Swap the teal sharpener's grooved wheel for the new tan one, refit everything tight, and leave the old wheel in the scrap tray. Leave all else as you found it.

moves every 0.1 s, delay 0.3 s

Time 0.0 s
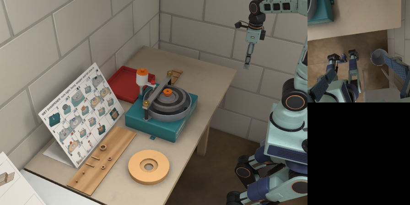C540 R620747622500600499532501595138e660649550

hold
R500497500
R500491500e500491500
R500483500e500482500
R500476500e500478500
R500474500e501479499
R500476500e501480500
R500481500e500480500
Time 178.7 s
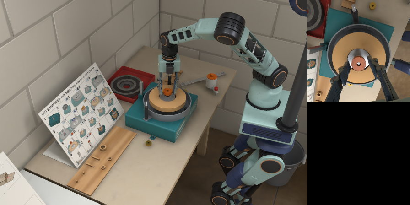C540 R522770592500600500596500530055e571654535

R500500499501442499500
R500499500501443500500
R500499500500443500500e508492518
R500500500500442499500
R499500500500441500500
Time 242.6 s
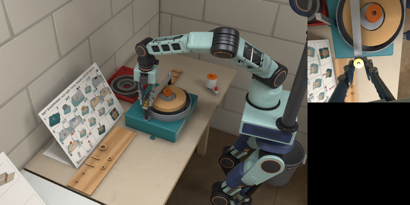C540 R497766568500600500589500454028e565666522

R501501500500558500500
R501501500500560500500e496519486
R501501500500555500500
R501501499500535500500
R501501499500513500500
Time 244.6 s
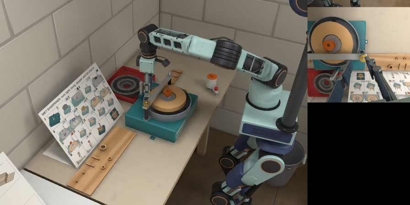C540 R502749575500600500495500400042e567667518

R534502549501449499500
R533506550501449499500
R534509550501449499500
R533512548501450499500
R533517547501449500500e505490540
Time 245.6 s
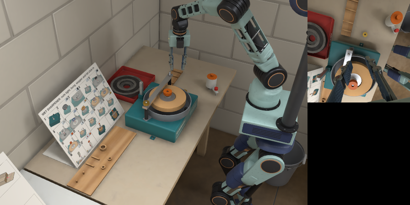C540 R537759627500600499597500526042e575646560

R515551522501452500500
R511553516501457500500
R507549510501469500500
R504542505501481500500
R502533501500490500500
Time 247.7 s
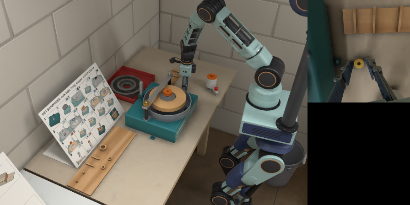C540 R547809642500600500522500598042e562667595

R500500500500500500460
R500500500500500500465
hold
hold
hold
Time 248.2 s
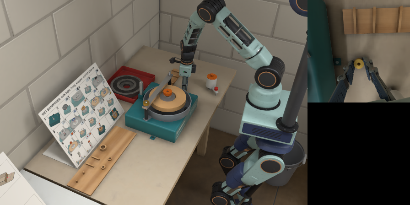C540 R547809642500600500522500598028e562666595

hold
R500486500500495500500
R500472500500488500500
R500463499500473500500
R500461500500459499500
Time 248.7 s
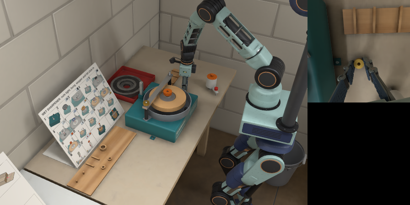C540 R547807642500600500519500598028e563665595

R500460500500451499500
R498461498500449500500e526478494
R495461496500448500500
R492463492500448499500
R489465489500448499500
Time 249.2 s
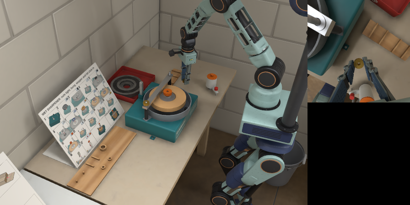C540 R547786642499600500447499585028e577651590

R485466486500448499500
R483469485500449500500
R482470483500448500500
R483472483499451500500
R481473482499453500500e507495492
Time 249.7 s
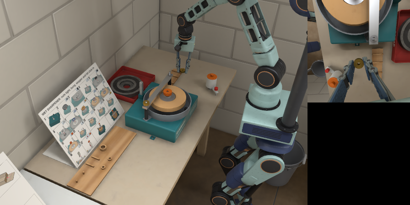C540 R540767636500600501400500502028e589643586

R482479483500463500500
R483486484500475500500
R488497488500486500500
R492505492500494500500
R496506496500498500500
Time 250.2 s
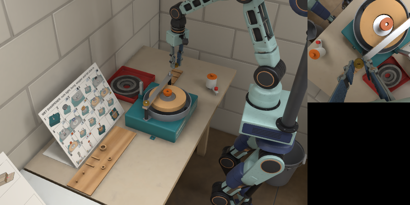C540 R531754626500600500426500433028e593640582

R499502499
hold
R500500500
R499501501
R494506505
R490511509
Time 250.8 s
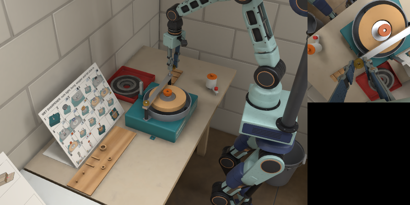C540 R529756624500600500430500429028e591641582

R492514507
R496513503
R500511500500501501500
R501509499
R500509500500500500500e499503507
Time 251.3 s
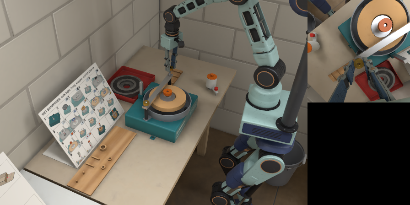C540 R525761627500600500430500429028e586644586

R500508500e500503509
R500505500
hold
hold
R500501500500525500500
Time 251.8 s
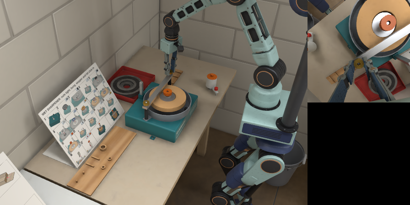C540 R526765627500600500429500429028e586645589

R500501500500549500500
R500501500500559500500
R500501500500560500500
R500501501500560500500
R500501501500559501500
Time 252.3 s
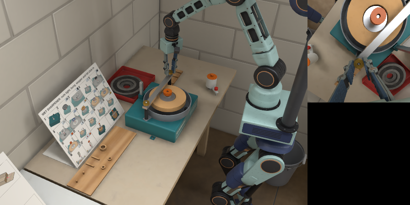C540 R526765627500600500405500468028e584645586

R501501501500560501500e490502486
R501501500500559500500
R501501500500559500500
R501501500500559500500
R501501500499559500500
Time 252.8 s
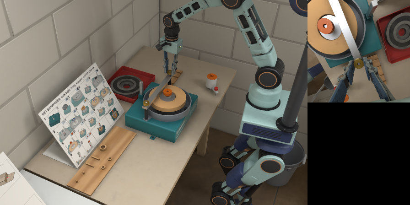C540 R525766627500600500430500571028e580646579

R501501500499559500500
R501501500499559500500
R501501499499560500500e487506485
R501501499499559500500
R501500499499558500500
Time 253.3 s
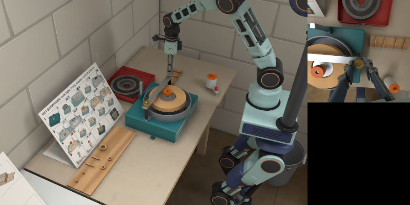C540 R525766627499600500532500595028e575647573

R501500499499560500500
R501500499499558500500
R501500499500558500500e486510484
R501500499500559500500
R501500499500558500500
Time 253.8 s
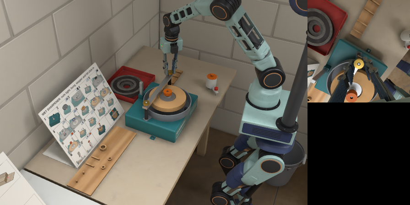C540 R525766627500600500599500513028e569651565

R500500499500559500500
R500500499500559500500e485516482
R500500499500558500500
R500500499500559500500
R500500499500560500500
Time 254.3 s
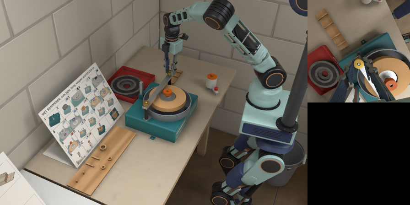C540 R526766627500600500556500417028e561657557

R500500499500559500500
R500500499500559500500e486520486
R500500500500558501500
R500500500500554501500
R500500500500534500500
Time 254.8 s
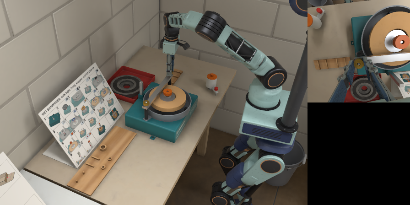C540 R526766627500600500451500413028e554667549

hold
hold
R501500500500500500500
R501500500500500500514
hold
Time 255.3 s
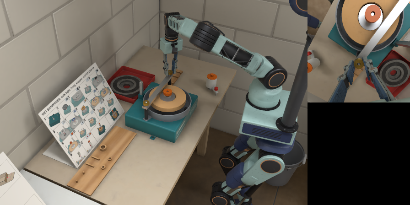C540 R525766627500600500409500459028e551672546

hold
hold
R500500500500496500500
R500500500500475500500e503495503
R500500500500453500500
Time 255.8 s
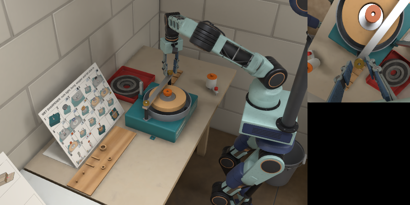C540 R526766627500600500409500459042e551671546

R500500500500443500500
R500500501500440500500
R500500501500441500500
R499499500501440500500e513483512
R500499500501440500500
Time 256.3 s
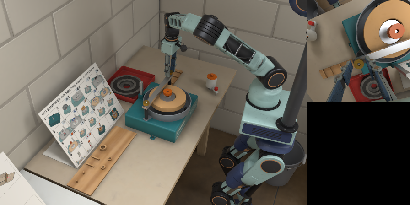C540 R526766627500600499466499406042e556664551

R500500500500441500500
R500500500500441500500
R500499500500440500500
R500499499500441499500e511490513
R500500500500441500500
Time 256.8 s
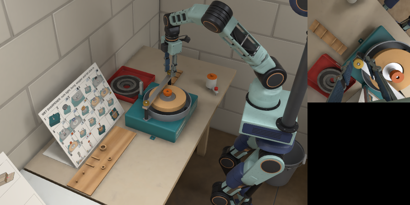C540 R526766627500600500571500430042e564655559

R500501500500441500500
R500500501500442500500
R500499500500441500500
R500499500500440500500e510494512
R500500500500441500500
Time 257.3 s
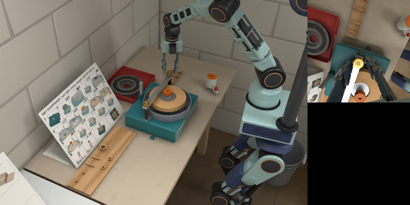C540 R526766627500600500594500533042e571650568

R499501499500441500500
R500500500501440500500
R500499500501441500500
R500500500500440499500
R500500501500440499500
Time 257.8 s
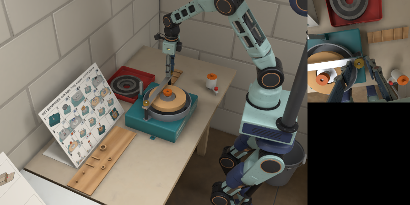C540 R526766627500600500511500599042e576647575

R500500500500441500500
R500500500500440500500e508498509
R500500500500441500500
R500500500500441500500
R501500500500441500500
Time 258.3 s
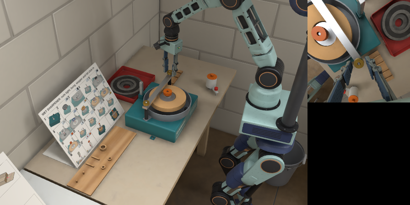C540 R526766627500600500415500553042e581645582

R500500500500445500460
R499500500500465500460
R500500500500488500460
hold
hold
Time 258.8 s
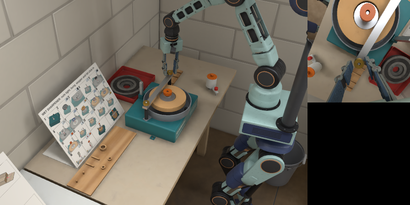C540 R526766627500600500409500460029e585645587

hold
R500500500500505500500
R500500500500525500500
R500500500500547500500e493500488
R500500500500558500500
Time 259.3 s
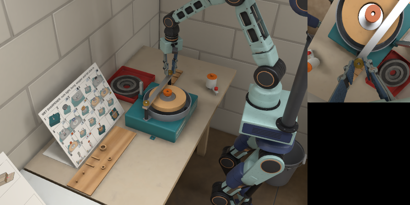C540 R526766627500600500408500461028e585645587

R500500500500560500500
R500500500500559501500
R500500500500558501500
R500500500500559500500
R500500500500560500500e490503485
